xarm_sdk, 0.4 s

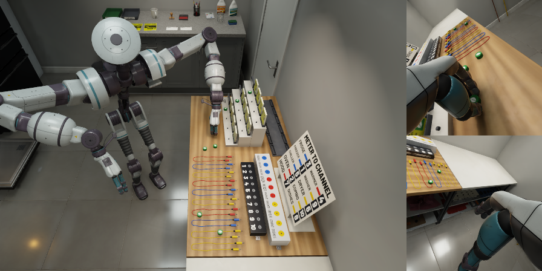R 578 -308 1097, 0 0 -100, 100 0 0, 119, tips 21 -14 152, 30 130 154, 6 130 155. L 421 436 872, 4 -1 -100, -81 58 -4, 20, tips 22 -33 153, 30 -74 155, 5 -75 155. Base. Camera 1394 -394 2194, -54 41 -73, 59 81 1
right.set_servo_cartesian([578.2, -308.3, 1097.0, 180.0, 0.0, 89.9])
right.set_gripper_position(850)
right.move_thumb(21.3, -13.6, 151.9)
right.move_index(30.0, 129.6, 153.6)
right.move_middle(5.7, 130.3, 154.5)
left.set_servo_cartesian([421.1, 435.6, 871.6, -177.9, 0.5, -125.5])
left.set_gripper_position(146)
left.move_thumb(21.7, -33.5, 153.5)
left.move_index(30.2, -74.1, 155.2)
left.move_middle(5.4, -74.6, 155.2)
base.move(0.0, 0.0, 0.0)

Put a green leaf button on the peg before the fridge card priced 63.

right.set_servo_cartesian([578.5, -307.8, 1097.1, 180.0, 0.0, 89.9])
left.set_servo_cartesian([418.9, 444.7, 887.2, -177.6, 0.6, -125.5])
left.set_gripper_position(26)
left.move_thumb(22.7, -51.5, 148.5)
left.move_index(29.2, -63.1, 151.2)
left.move_middle(6.4, -71.6, 152.2)
